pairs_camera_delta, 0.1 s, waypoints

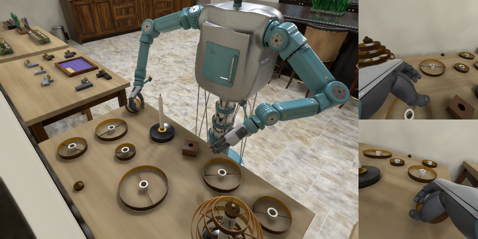R -248 -72 1323, 34 91 24, -72 42 -56, 27, tips 15 28 124, 21 65 125, 4 73 124. L 155 97 859, -52 39 76, 57 -50 65, 50, tips 15 -14 125, 21 -79 125, 4 -79 125. Base. Camera 1542, 1 -79 -61

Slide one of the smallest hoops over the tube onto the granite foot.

R: position x=+0 y=-2 z=-1 rotation rx=+0.1 ry=-0.2 rz=-0.3 grip=-6 thumb thumb_x=+0 thumb_y=+4 thumb_z=+0 index index_x=+0 index_y=-5 index_z=+0 middle middle_x=-1 middle_y=+2 middle_z=+0 | L: position x=+54 y=+52 z=-29 rotation rx=-0.1 ry=-0.3 rz=-0.5 grip=-6 thumb thumb_x=+0 thumb_y=-4 thumb_z=+0 index index_x=+0 index_y=+5 index_z=+0 middle middle_x=+0 middle_y=+3 middle_z=-1 | base forward=+0 left=+0 turn_left=+0.0
